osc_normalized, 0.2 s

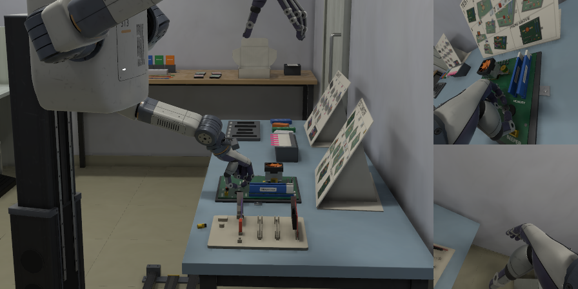R 451 17 1336, 0 0 -100, 100 0 0, 96, tips 15 -12 123, 21 106 124, 4 106 125, -13 107 122, -28 104 102. L 244 525 827, 0 0 -100, -60 -80 0, 8, tips 18 -28 107, 19 -58 108, 6 -44 65, -10 -43 58, -21 -41 52. Base. Camera 749 -1410 1431, -28 93 -23, 96 29 0

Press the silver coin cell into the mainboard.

[0.000, 0.000, 0.000, 0.000, 0.000, 0.000, -1.00, 0.000, 0.000, 0.000, 0.000, 0.000, 0.000, 0.000, 0.000, 0.000, 0.000, 0.000, 0.000, 0.000, 0.000, 0.000, -0.001, 0.001, -0.031, 0.000, 0.000, 0.000, 1.00, 0.000, 0.000, 0.000, 0.000, 0.000, 0.000, 0.000, 0.000, 0.000, 0.000, 0.000, 0.000, 0.000, 0.000, 0.000, 0.000, 0.000, 0.000]
